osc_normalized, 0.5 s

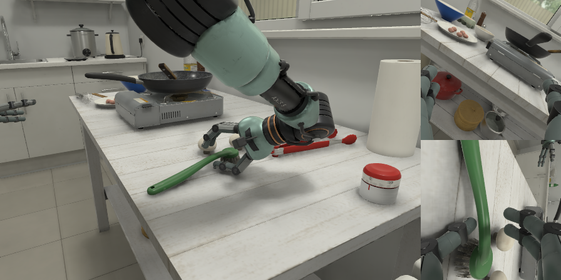R 377 -412 841, 25 84 -48, 22 43 88, 33, tips 0 -27 146, 12 24 146, -12 24 146. L 510 255 875, 88 -47 -7, -39 -81 44, 126, tips 0 75 145, 12 -74 147, -12 -74 147. Camera -236 -578 1093, 91 26 -33, 27 -96 -1

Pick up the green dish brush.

[-0.042, -0.005, -0.007, -0.120, 0.042, -0.071, 0.48, 0.000, 0.008, -0.002, 0.000, 0.000, 0.000, 0.000, 0.000, 0.000, 0.000, 0.000, 0.000, 0.000, 0.000, 0.000, -1.00, 0.000, 0.000, 0.000, 0.000, 0.000, 0.000, 0.000, 0.000, 0.000]
